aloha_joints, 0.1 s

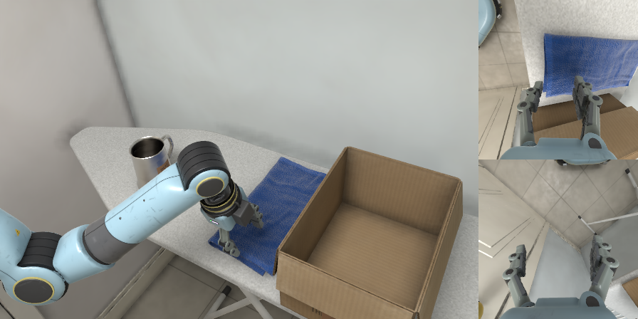R joints 30 0 86 0 -115 0, 516 -241 925, 0 0 -100, 0 100 0, 104. L joints 24 -8 97 -18 -107 -51, 524 234 945, 22 16 -96, 69 67 27, 56. Torso joints 530. Camera 463 -265 1568, 11 75 -65, 97 -21 -9
[0.413, -0.137, 1.701, -0.314, -1.864, -0.891, 0.54, 0.519, -0.001, 1.506, -0.001, -2.011, 0.000, 1.00, 0.530]

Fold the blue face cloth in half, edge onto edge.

[0.463, -0.080, 1.645, -0.229, -1.891, -0.869, 0.21, 0.520, -0.002, 1.504, -0.003, -2.010, 0.000, 1.00, 0.530]
